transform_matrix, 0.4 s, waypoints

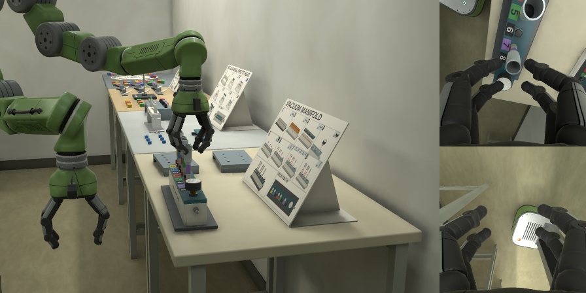R 367 -462 934, 0 0 -100, -96 -27 0, 68, tips 18 -42 146, 18 42 146, -18 42 146, -18 -42 147. L 577 -111 1040, -1 0 -100, 88 47 -1, 29, tips 18 23 146, 18 -22 147, -18 -21 146, -18 21 146. Base. Camera 680 -1531 1384, -2 97 -23, 100 2 0
right matrix: 0.269 -0.963 -0.003 0.367 -0.963 -0.269 -0.002 -0.462 0.001 0.004 -1.000 0.934; gripper: 0.068; thumb: 0.018 -0.042 0.146; index: 0.018 0.042 0.146; middle: -0.018 0.042 0.146; ring: -0.018 -0.042 0.147
left matrix: -0.467 0.884 -0.008 0.577 0.884 0.467 -0.002 -0.111 0.001 -0.008 -1.000 1.040; gripper: 0.029; thumb: 0.018 0.023 0.146; index: 0.018 -0.022 0.147; middle: -0.018 -0.021 0.146; ring: -0.018 0.021 0.146
base: 0.000 0.000 0.000

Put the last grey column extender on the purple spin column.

right matrix: 0.269 -0.963 -0.003 0.367 -0.963 -0.269 -0.003 -0.462 0.002 0.004 -1.000 0.934
left matrix: -0.467 0.884 -0.007 0.577 0.885 0.467 -0.002 -0.112 0.002 -0.007 -1.000 1.127; index: 0.018 -0.022 0.146; middle: -0.018 -0.022 0.146; ring: -0.018 0.022 0.146
